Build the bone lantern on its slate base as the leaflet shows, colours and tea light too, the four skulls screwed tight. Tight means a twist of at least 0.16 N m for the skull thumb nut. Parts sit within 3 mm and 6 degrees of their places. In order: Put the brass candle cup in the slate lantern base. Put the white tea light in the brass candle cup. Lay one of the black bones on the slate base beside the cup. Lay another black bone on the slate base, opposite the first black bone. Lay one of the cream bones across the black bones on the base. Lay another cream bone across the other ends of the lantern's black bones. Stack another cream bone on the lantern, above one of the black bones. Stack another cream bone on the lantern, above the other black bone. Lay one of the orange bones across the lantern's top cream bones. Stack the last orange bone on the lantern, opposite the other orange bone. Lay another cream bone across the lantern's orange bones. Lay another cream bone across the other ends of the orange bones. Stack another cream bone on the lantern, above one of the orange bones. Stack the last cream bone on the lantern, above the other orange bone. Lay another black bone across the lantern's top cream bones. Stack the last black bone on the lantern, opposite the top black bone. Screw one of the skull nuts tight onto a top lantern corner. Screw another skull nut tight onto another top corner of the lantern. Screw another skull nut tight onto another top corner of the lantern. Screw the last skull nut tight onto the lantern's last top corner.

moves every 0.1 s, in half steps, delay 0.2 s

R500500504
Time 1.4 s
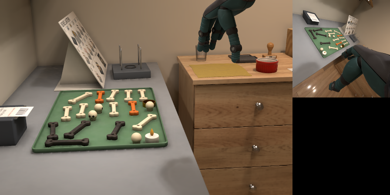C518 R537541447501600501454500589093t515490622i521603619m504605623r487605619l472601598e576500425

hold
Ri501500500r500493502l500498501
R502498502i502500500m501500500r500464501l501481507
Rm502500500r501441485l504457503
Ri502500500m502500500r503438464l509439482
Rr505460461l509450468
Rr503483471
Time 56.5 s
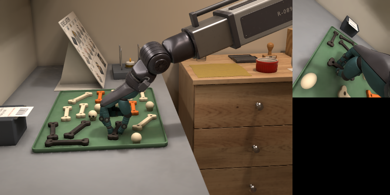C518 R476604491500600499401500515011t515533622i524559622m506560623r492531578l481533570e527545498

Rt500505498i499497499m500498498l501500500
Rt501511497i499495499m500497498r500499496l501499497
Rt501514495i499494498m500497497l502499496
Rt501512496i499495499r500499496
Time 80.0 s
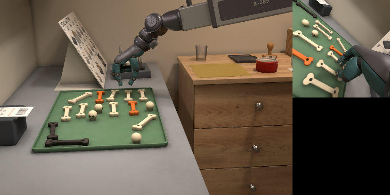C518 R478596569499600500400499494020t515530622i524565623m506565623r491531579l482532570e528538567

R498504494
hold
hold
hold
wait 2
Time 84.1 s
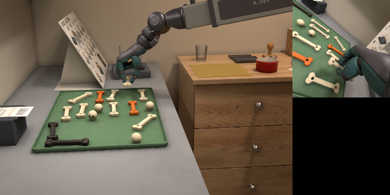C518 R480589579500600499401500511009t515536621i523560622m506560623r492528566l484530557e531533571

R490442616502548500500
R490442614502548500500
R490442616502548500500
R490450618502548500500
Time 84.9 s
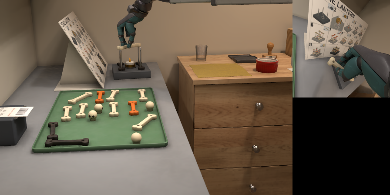C518 R477568628500600499431500573009t515536621i523560622m506560623r492528565l483531557e520516598

R490502628500554498500
R490506616502548500500
R492510602504542500500
R491512580502534500500
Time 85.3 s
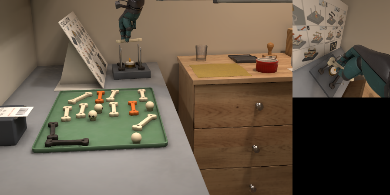C518 R475568654500600499463501593009t515536621i523560622m506560623r492528565l483531557e509516616

R495510556502524500500
R496506528502512500500
R498502510
hold
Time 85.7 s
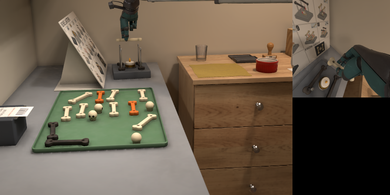C518 R474570667500600500480500598009t515536621i523560622m506560623r492528565l483531557e503517625

hold
hold
Rt499508497r500501498
R500500498
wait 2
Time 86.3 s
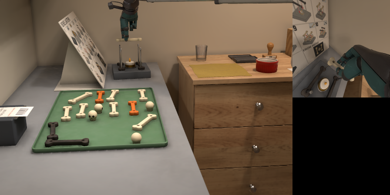C518 R473570667500600500481500598009t514536621i523560622m506560623r492528565l483531557e503517625

R498500500
hold
hold
R500510502500508498500
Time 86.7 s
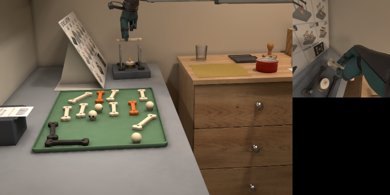C518 R473570667500600500481500598009t514535621i523560622m506560623r492529564l483531557e503518625

R500518502500514500500
R500520502500510500500
R500514502
R500512500
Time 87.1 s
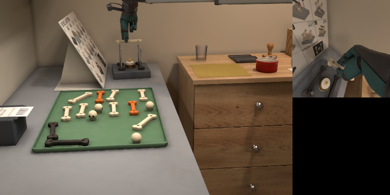C518 R473572667500600500487500599009t514535621i523560622m506560623r492529564l483531557e501520625

R500512500
hold
Rt501508498
hold
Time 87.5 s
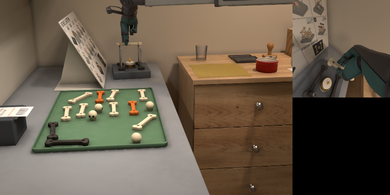C518 R473575667500600500487500599009t514535621i523560622m506560623r492529564l483531557e501522625

hold
R500522500
R500546500
R498568502
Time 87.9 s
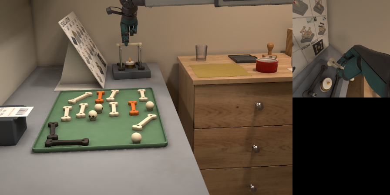C518 R473575667500600500487500599009t514535622i523559622m506560623r492529564l483531557e501523625

R500576502t501507498i500498500m500496498
R500566502t500502499i500499500m500499499r500500499
R500550500t500499500i500501500m500501500r500500499l500500499
R500526500r499500500l500500499
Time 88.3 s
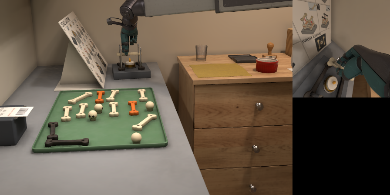C518 R474590667500600500487500599009t514535622i523559622m506560623r492529564l483531557e501536625

R500510500t500499500i500501500m500501500r499500500l500500501
Ri500502500m500501500r500500501l500500501
Rt500498500i500503501m500503500r501500500
Rt500498500
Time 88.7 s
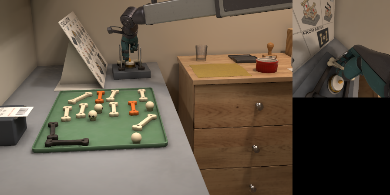C518 R473595667500600500487500599013t514533622i523561623m506561623r492528565l483531556e501539625

R498494502r500500501l500500502
R498486506t501499500r499501505
R500464504r499501506l500499506
R500442502l500500509
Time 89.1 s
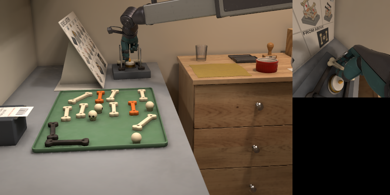C518 R473594667500600500487500599017t514532622i523563623m506564623r493528565l483531557e500538626

R500418498r499502507l500501509
R500406496t500498500i500502500m500501500r500501503l500500505
R502420480m500502500r500501503l500500504
R503444460500498500500r500501503l500501502
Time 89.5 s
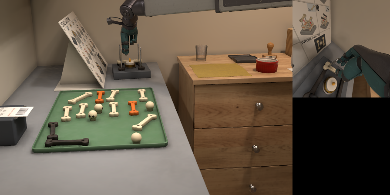C518 R473580667500600500487500599017t515531622i523563623m506564623r491530574l482531566e501524625

R503470430500496500500l500502504
R502488402498492500500l500501502
R498498380498488500500l500501502
R492502372500486498500
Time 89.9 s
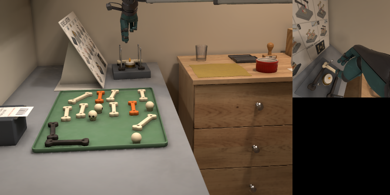C518 R474569656500600500485500599021t514530622i523565623m506566623r492532578l482532569e503517613

R484512370500482498500
R476524372498478500500
R468536373498474500500
R462542377498472500500
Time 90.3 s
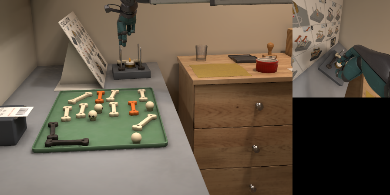C518 R472571629500600501474499596021t514530622i523565623m506566623r491532578l482532570e505519590

R454544383498470500500
R448546387498466500500
R438546391498462500500
R432544395498460500500
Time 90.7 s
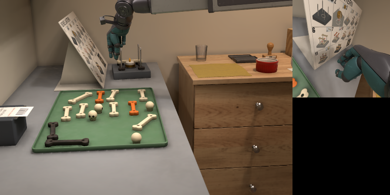C518 R462581600500600500451500587021t514530622i523565623m506566623r491532578l482532570e502527570

R424544399498456500500
R418544403498454502500
R419540415498456502500
R423536427500460502500
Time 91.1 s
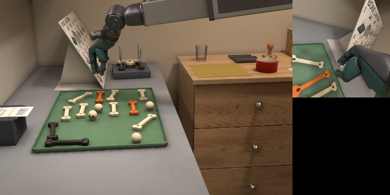C518 R447590578501600500427500568021t515530622i523565623m506566623r491532578l482532570e493535557

R437526447500468502500
R455518465498476502500
R476510484
R492504496498496500500
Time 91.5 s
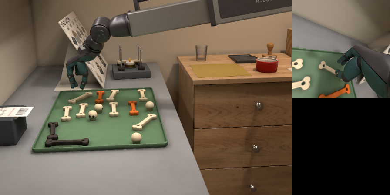C518 R434596566501600501413500550021t515530622i523565623m506566623r491532578l482532570e483540552

R500500502
hold
hold
hold
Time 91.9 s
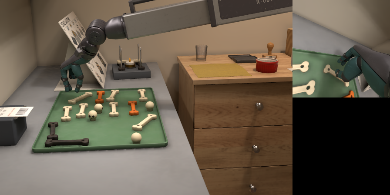C518 R432596565501600500412501547021t515530622i523565623m506566623r491532578l482532570e483540552

R500500504
R502500506
hold
hold
hold
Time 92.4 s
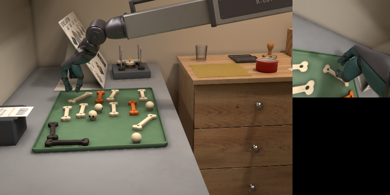C518 R433597565501600500412501547021t515530622i523565623m506566623r491532578l482532570e483540552

R510510498500498502500
R520520496500496502500
R522524496
R514522498
R506524500
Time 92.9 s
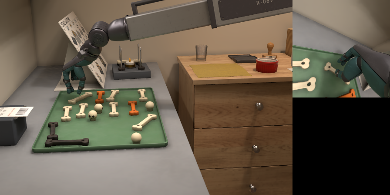C518 R435599564500600500411500545021t515530622i523565623m506566623r491532578l482532570e486543552

R502522500
R500512502
hold
R500500502
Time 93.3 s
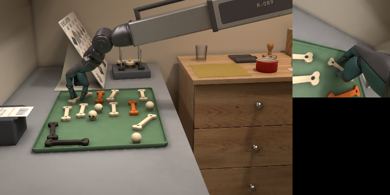C518 R437604564500600500411500545021t515530622i523565623m506566623r491532578l482532570e487547551

Rt500503500i500494499m500497500
Rt500505500i500493499m500496500
Rm500496500
Rt500504500i500495499m500495500
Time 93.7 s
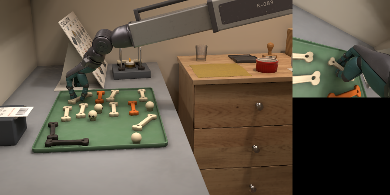C518 R437604564500600500411500545014t515533622i524560622m506563623r491532578l482532570e487547551

Rt500499500i501500500m500495500
hold
Rt501501500i500499500m500499500
Rt501507498i499497499m500499499r500499499
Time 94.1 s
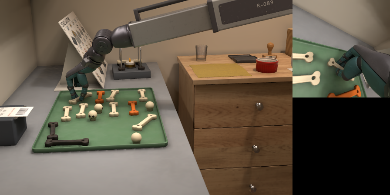C518 R437604564500600500411500545012t515532622i524559622m506559623r491532578l482532570e487547551

Rt501512496i498494498m500497498r500499496l501499497
Rt501512496m500496498l502499496
Rm500495498r500499496
Rt501510497r500499496l502500496
Rr500499496l501499496
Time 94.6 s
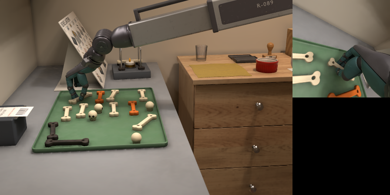C518 R437604564500600500411500545009t515535622i523558622m507559623r492531575l483531566e487547551

Rr500499496
Rr500499496l501499496
R502486504
R504460506500502500500r500499496l501500497
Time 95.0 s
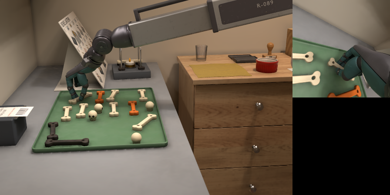C518 R437604564500600500411500545009t515535622i523558622m507559623r492529570l484530561e487547551

R516442520500512500500m499495498r500499496l500500498
R535442539500526500500
R553448563500538500500r500500496l500501499
R567452583500548500500
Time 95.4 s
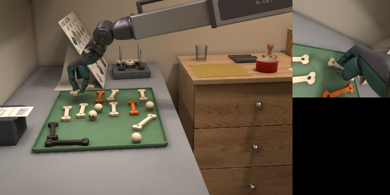C518 R440594568499600500416500553009t514535622i523558622m506559623r492528567l483530558e490538553

R572454597500554500500
R572454607500554498500r500500497l500500499
R566456609500550498500
R562454611500546498500
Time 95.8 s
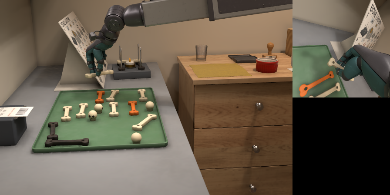C518 R455584587499600500440500580009t514535622i523558622m506559623r492529565l483531557e499530562

R558454615500542498500
R552452617500536498500
R546456619502532498500
R540460623502528498500
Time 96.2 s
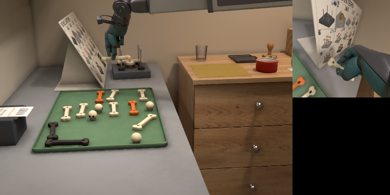C518 R468573614499600499470501595009t514535622i523558622m506559623r492528564l483531556e503521577

R534474621502522498500
R528490618502518500500
R520504600500512500500
R513508574500508500500
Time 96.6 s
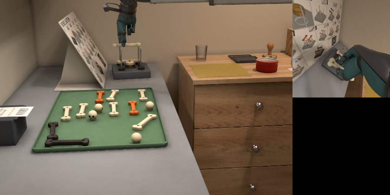C518 R474568636499600500484500599009t514535622i523558622m506559623r492528564l483531556e505516597

R507506544
R502504520
hold
R500500500
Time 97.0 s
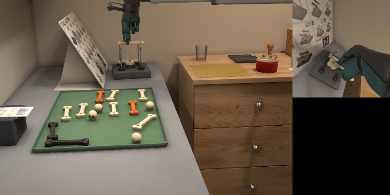C518 R476570646500600499487500599009t514535622i523558622m506559623r492528564l483531556e505517607

hold
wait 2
R498500498
Rt500509497i500495499
hold
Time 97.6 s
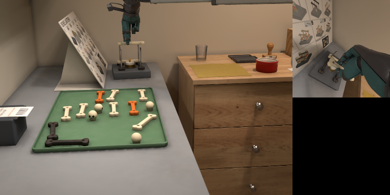C518 R476570646499600500487500599009t514535622i523558622m506559623r492528564l483531556e505517606

hold
R500508504
R498518504
R498518504
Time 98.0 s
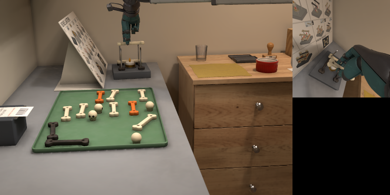C518 R476570646499600500487500599009t514534622i524558622m506559623r492528564l483531556e505518606

R500514502
R502512502
R500512500
hold
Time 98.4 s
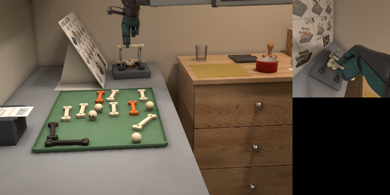C518 R476573647499600500487500599009t514534622i524558622m506559623r492528564l483531556e505521607

hold
hold
R500496502
R500490502
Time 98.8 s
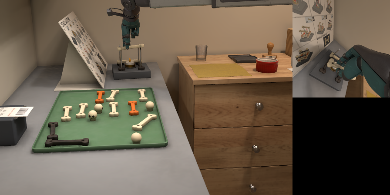C518 R476574646500600500487500599009t514534622i524558622m506559623r492528564l483531556e505521607

R502486502
R500486500
R500492500
hold
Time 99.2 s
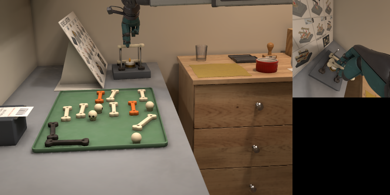C518 R476572647499600500487500599009t514534622i524558622m506559623r492528564l483531556e505519607

hold
hold
R498502502500504500500
R498506502500508500500
R498510500
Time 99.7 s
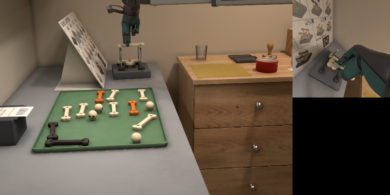C518 R476572647499600500488500599009t514534622i524558622m506559623r492528564l483531556e505519607

R500510500
R500510500
R500510502
hold
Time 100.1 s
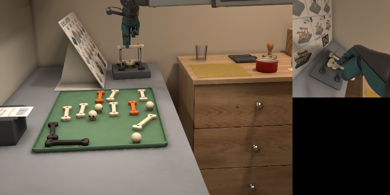C518 R476574647499600500491500600009t514534622i524558622m506559623r492528564l483531556e504521606

Rt502509497
hold
hold
R500522500
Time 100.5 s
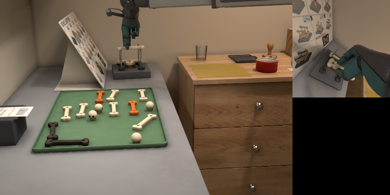C518 R476575647499600500491500600009t514534622i524558622m506559623r492528564l483531556e504522607

R500548500
R498568502
R498574502t501507498i499497499m500496498
R500568500t500502500i500499500m500499500
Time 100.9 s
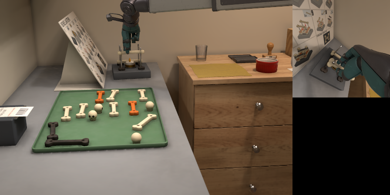C518 R476583647499600500491500600009t514534622i524558622m506559623r492528564l483531556e504529607

R500550500t500500499i500501500m500501500r499500500
R500528500t500500499r499500500
Rt500499499i500501500m500501499r501500500
Rt500499500i500501500m500501500r501500500
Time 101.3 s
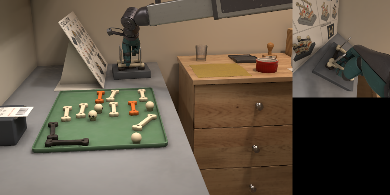C518 R476594647500600500491500600011t514533622i524559622m506560623r492528564l483531556e504539607

R500500502t500497500i500503500m500504500
hold
Rm500505500
Rt501500500m500504501
Rt500501500m500504501
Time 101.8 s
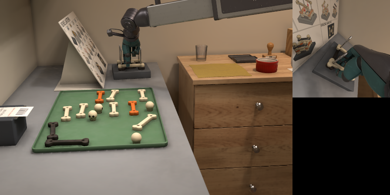C518 R476594647499600500491500600016t514530621i524562623m506562622r493528564l483531556e504539607

hold
R500498500m500504501
R500494498
R500480496m500504501
R500458498m500501501
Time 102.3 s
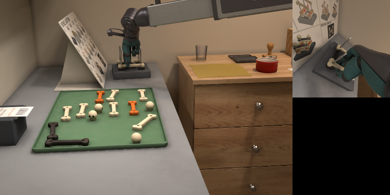C518 R476594646499600500491500600017t514531621i524562623m506565622r493528564l483531556e504538606

R500432500t501500500i500502500m500498500r499501505l499501504
R500414500r499500506l500500505
R498412492500496500500t501499500i500503500m500500499l500501510
R496428480500490498500m500501500r499502508l500501507
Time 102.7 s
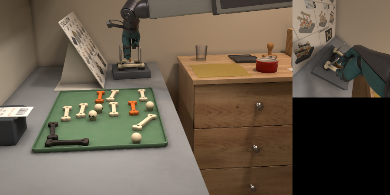C518 R476581646499600500491500600018t515531621i524563623m506565623r492529568l482531559e504527606

R493454456500478498500r500501505l500501504
R487480430500464500500l500501502
R482504408500452500500r500501503l500501505
R480526392500444500500
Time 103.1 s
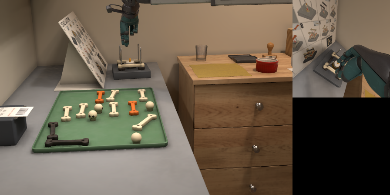C518 R474570634500600500471500596020t515530621i524565623m506566623r492530575l482532566e507518599

R480542386500440500500
R478550384498440502500
R478550384498438502500
R478552386498438500500l500500501
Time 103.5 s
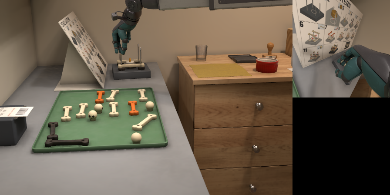C518 R470578610500600501433500575020t515530621i524565623m506566623r492531578l482533570e513524583

R478552384498440500500
R478552384498440502500
R480548392498442502500
R482544402498448500500
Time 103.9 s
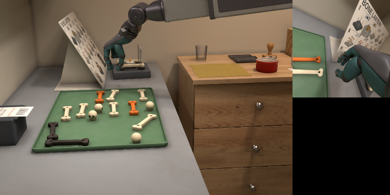C518 R465589585500600501408500539020t515530621i524565623m506566623r492531578l482532570e515532571

R485538418498456500500
R487528438498468502500
R491518464498480502500
R496510484498490500500
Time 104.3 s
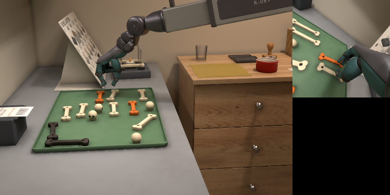C518 R463595571500600501401500513020t515530621i524565623m506566623r492531578l482532570e514539564

hold
R500500502
hold
hold
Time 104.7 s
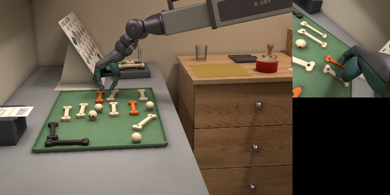C518 R462596568500600500400500509020t515530621i524565623m506566623r492531578l482532570e514540563

hold
R500502504
hold
R500500502
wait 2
R512510504
R522520504500498500500
